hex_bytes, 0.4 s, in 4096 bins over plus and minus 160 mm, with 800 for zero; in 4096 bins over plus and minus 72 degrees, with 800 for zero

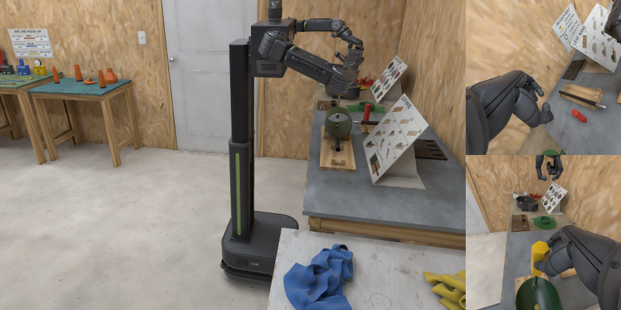R 538 428 1720, -36 85 39, 74 1 67, 12, tips 11 24 104, 12 60 105, 5 38 53, -9 36 47, -18 35 43. L 670 344 1930, 15 98 -15, -71 21 67, 8, tips 15 -25 90, 15 -54 92, 5 -36 62, -8 -34 55, -18 -33 50. Base. Camera 1595, -1 43 90, 100 3 0

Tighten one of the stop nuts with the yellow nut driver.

7C4806857800800800FFF800800800800800800800800800800800800800800800800800800800800800E7F800800800800800800800800800800800800800800800800800800
